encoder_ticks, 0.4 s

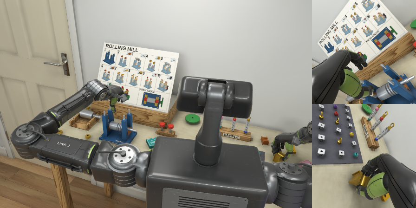R joints 80 79 -87 102 101 -49 -24, 464 -354 32, 0 -1 -100, 75 66 0, 26, tips 15 25 125, 21 66 126, 4 66 125, -12 66 122, -28 66 109. L joints 105 85 -92 115 70 -51 25, 500 377 189, 33 4 -94, -93 19 -31, 50, tips 15 -14 124, 24 -79 125, 6 -79 126, -10 -40 66, -21 -39 60. Torso joints 367. Base. Camera -523 53 821, 85 12 -51, 15 -99 2
2954,2949,1061,3207,3193,1491,1772,26,15,25,125,21,66,126,4,66,125,-12,66,122,-28,66,109,3242,3020,996,3362,2845,1469,2337,50,15,-14,124,24,-79,125,6,-79,126,-10,-40,66,-21,-39,60,367,0,0,2048

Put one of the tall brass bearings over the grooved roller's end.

2954,2949,1061,3207,3193,1491,1772,7,17,47,118,21,55,122,4,61,123,-12,61,122,-28,63,109,3242,3020,996,3362,2845,1469,2336,50,15,-14,124,24,-79,125,6,-79,126,-10,-40,66,-21,-39,60,367,0,0,2048
